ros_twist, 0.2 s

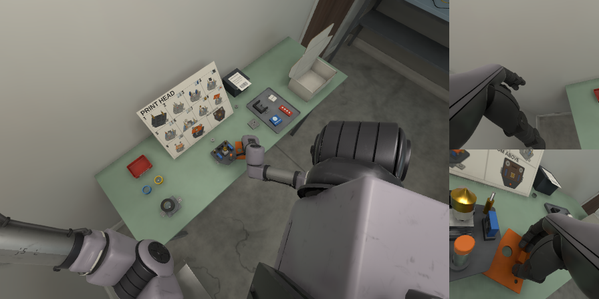R 234 -430 871, 0 0 -100, 41 -91 0, 33, tips 15 23 125, 23 71 126, 5 71 125, -11 40 66, -27 38 59. L 606 140 1349, 0 0 -100, -100 0 0, 96, tips 15 12 123, 26 -105 124, 5 -106 125, -16 -106 122, -40 -102 103. Base. Head -66 68. Camera 183 -52 1764, 15 -34 -93, -92 -40 0

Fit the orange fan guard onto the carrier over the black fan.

right_twist: {linear: {x: 0.003, y: 0.002, z: -0.007}, angular: {x: -0.02, y: 0.00, z: 0.00}}
right_gripper: {position: 0.032}
right_thumb: {thumb_x: 0.000, thumb_y: 0.000, thumb_z: 0.000}
right_index: {index_x: 0.000, index_y: 0.000, index_z: 0.000}
right_middle: {middle_x: 0.000, middle_y: 0.000, middle_z: 0.000}
right_ring: {ring_x: 0.000, ring_y: 0.000, ring_z: 0.000}
right_little: {little_x: 0.000, little_y: 0.000, little_z: 0.000}
left_twist: {linear: {x: 0.000, y: 0.000, z: 0.000}, angular: {x: 0.00, y: 0.00, z: 0.00}}
left_gripper: {position: 0.096}
left_thumb: {thumb_x: 0.000, thumb_y: 0.000, thumb_z: 0.000}
left_index: {index_x: 0.000, index_y: 0.000, index_z: 0.000}
left_middle: {middle_x: 0.000, middle_y: 0.000, middle_z: 0.000}
left_ring: {ring_x: 0.000, ring_y: 0.000, ring_z: 0.000}
left_little: {little_x: 0.000, little_y: 0.000, little_z: 0.000}
cmd_vel: {linear: {x: 0.000, y: 0.000}, angular: {z: 0.00}}
head: {pan: 0.00, tilt: 0.00}
